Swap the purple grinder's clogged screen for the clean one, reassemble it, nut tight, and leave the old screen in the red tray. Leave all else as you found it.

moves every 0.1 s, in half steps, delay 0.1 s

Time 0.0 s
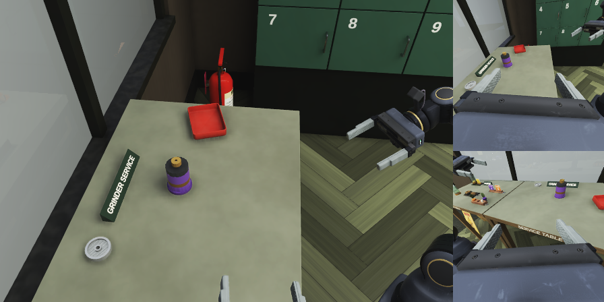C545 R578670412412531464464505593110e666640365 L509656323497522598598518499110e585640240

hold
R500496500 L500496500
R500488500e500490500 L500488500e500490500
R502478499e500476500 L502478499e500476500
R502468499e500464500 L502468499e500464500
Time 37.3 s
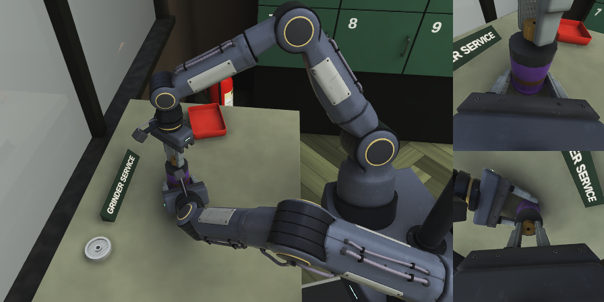C545 R462689423500600500411500546025e533599434 L461710424472542586595500531068e526637335

R502498499500386500500
R502498499500386500500e497512528
R502498499500384500500
R502498499500384500500
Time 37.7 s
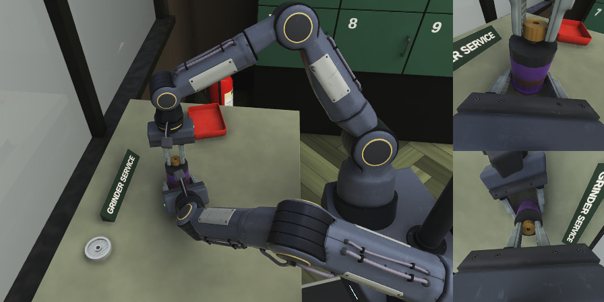C545 R462689423500600500406500466025e533600440 L461710425472542586595500531068e526637335

R502498499500386500500
R502498499500384500500
R502498499500384500500
R502498499502386499500
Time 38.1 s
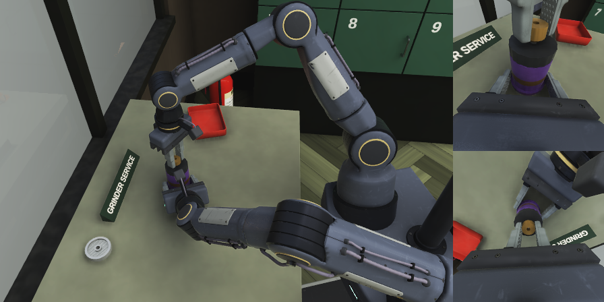C545 R462689423500600500460500408025e532602443 L461710425472542586595500531068e526637335

R502498499502384499500e494516522
R502498499500386500500
R502498499500384500500
R502498499502386499500
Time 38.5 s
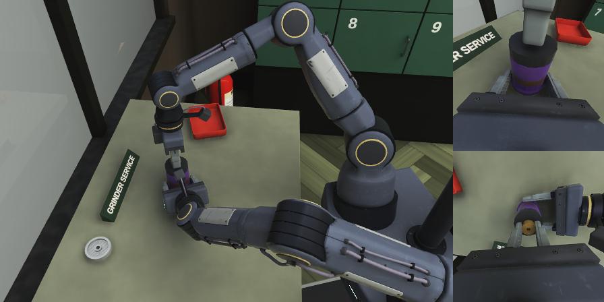C545 R462689423500600499541499409025e532605448 L461710425472542587595500531068e526637335

R502498499502386499500
R502498499500384500500
R502496499500386500500e494520522
R502496499502384499500
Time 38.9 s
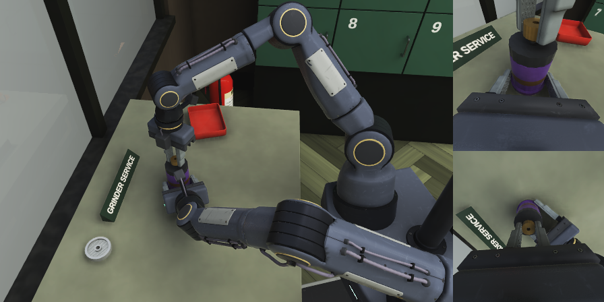C545 R462689423500600499595500469025e531608452 L461710425472542587595500531068e526637335

R502496499501386502500
R502494499501386502500
R502494499502386499500
R501494497502386499500e493520518
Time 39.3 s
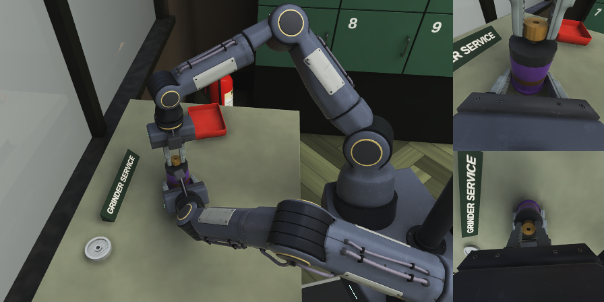C545 R462689423500600500587500549025e531611455 L461710425472542587595500531068e526637335

R502492499501386502500
R502492499501386502500
R502492499500386500500
R501490497500386500500e494522516
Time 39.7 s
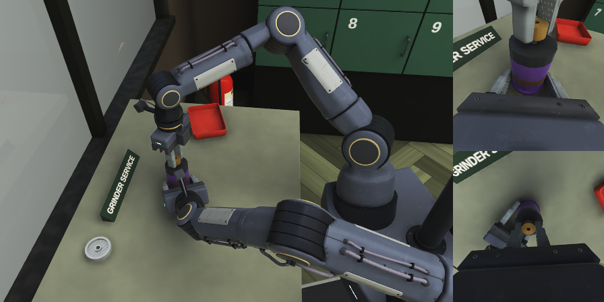C545 R461689423500600500524500597025e530615459 L461710425472542587595500531068e526637335

R502490499500392500500e494522516
R504490498501432502500e496514511
R504492498500474500500e497506503
hold
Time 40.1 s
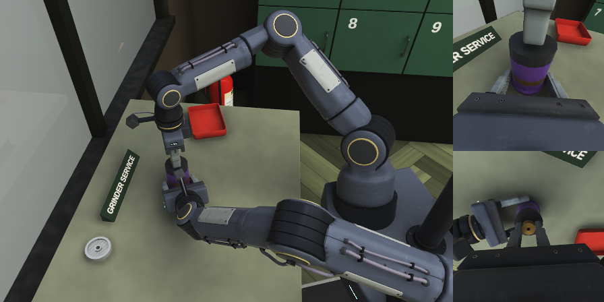C545 R462689423500600500473500596025e529618461 L461710425472542587595500531068e526637335

R501492497
R501490497501500502510
hold
hold
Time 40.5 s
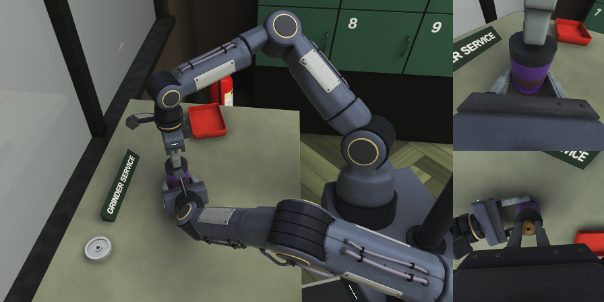C545 R461688423500600500472500596025e529617461 L461710425472541587595500531068e526637335

R502492499
hold
hold
R504500498500508500500
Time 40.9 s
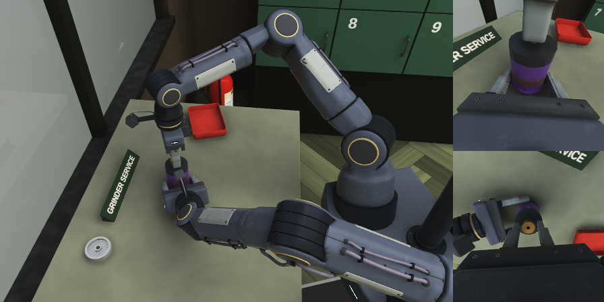C545 R461687423500600500472500596035e529617461 L461710424472542586595500531068e526637335

R504500498500546500500
R504500498500588500500
R502500499500610500500
R502500499500614500500
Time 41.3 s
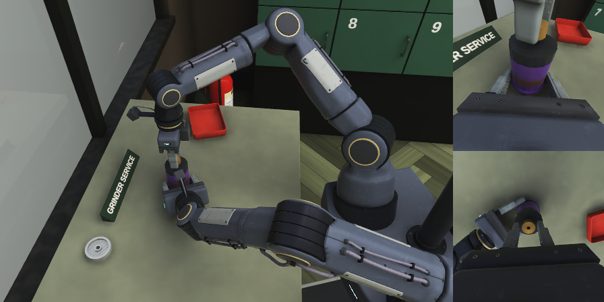C545 R461688423500600500525500597035e530614459 L461710424472542587595500531068e526637335

R502498499500612500500e501488487
R504498498500614500500
R502498499500614500500
R504498498500616500500
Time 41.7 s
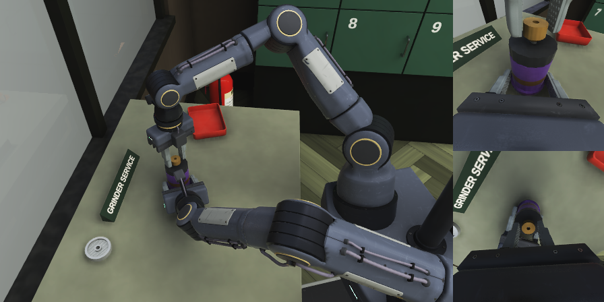C545 R461688423500600500588500548035e531611455 L461710424472542587595500531068e526637335

R502498499501614502500
R502498499501616502500
R502498499500614500500e500490485
R504500498500614500500
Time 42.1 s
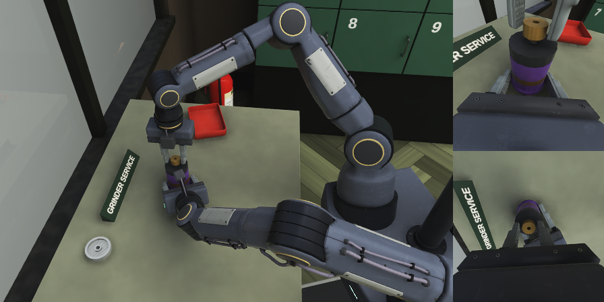C545 R461688423500600500595500469035e531607451 L461710424472542587595500531068e526637335

R504500498500616500500
R504498498500614500500
R502498499500614500500
R502498499500616500500e500494485
